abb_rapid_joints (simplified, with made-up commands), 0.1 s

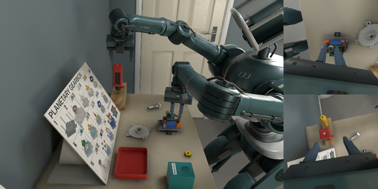R joints 121 -4 -126 30 -71 115 -67, 577 -170 275, -4 -50 -87, -100 7 1, 74. L joints 107 19 -97 112 -76 83 -15, 348 11 82, 0 0 -100, 96 -30 0, 23. Torso joints 314. Base. Camera 577 743 576, -9 -88 -47, -100 9 3
T_ROB_R: MoveAbsJ [120.9,-3.9,-125.9,29.8,-70.9,114.9,-66.8], v10, fine, tool0;
T_ROB_R: g_MoveTo 74.0;
T_ROB_L: MoveAbsJ [106.9,18.7,-97.2,112.4,-75.6,82.6,-15.4], v10, fine, tool0;
T_ROB_L: g_MoveTo 22.7;
Set_torso [313.9];
Set_base [0.0,0.0,0.0];

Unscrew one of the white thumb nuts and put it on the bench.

T_ROB_R: MoveAbsJ [120.9,-4.0,-125.9,29.6,-71.0,115.0,-67.0], v10, fine, tool0;
T_ROB_L: MoveAbsJ [105.2,18.7,-95.4,112.4,-76.8,84.3,-44.3], v80, fine, tool0;
T_ROB_L: g_MoveTo 22.2;
